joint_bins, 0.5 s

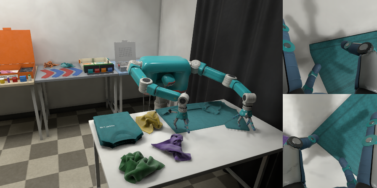R joints 84 12 -76 55 82 -81 -43, 534 1 836, 3 1 -100, -21 98 0, 60, tips 0 -37 123, 90 0 114, 0 37 123, -96 0 109. L joints 59 58 -51 58 78 -85 110, 562 475 835, 3 0 -100, 19 -98 0, 60, tips 0 37 123, 95 0 110, 0 -36 123, -96 0 109. Torso joints 412. Base. Camera 1736 -520 1615, -91 17 -39, 17 98 3

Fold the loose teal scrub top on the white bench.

126 122 128 117 129 128 121 123 128 128 128 128 128 128 128 128 128 128 128 128 128 124 127 115 128 127 119 122 128 128 128 128 128 128 128 128 128 128 128 128 128 128 128 128
